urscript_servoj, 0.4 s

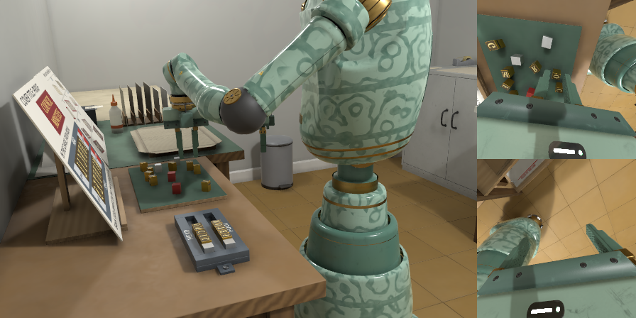R joints -28 53 6 112 74 -89 41, 250 -443 745, 0 1 -100, -1 -100 -1, 110. L joints 54 20 -59 97 100 -133 33, 452 86 875, 0 0 -100, -97 -23 0, 26. Torso joints 339. Base. Camera 270 1151 1181, 5 -95 -29, -100 -3 -5
servoj([-0.4851, 0.9238, 0.1086, 1.9624, 1.2984, -1.5458, 0.7131]) # right
rq_move(0) # right
servoj([0.9483, 0.3441, -1.0328, 1.7003, 1.7474, -2.3237, 0.5834]) # left
rq_move(195) # left
set_torso([0.339])
set_base([0.000, 0.000, 0.0000])

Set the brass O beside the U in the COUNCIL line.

servoj([0.9122, 0.3402, -1.0251, 1.6847, 1.6874, -2.2890, 0.5374]) # left
set_base([0.000, 0.000, -0.0001])
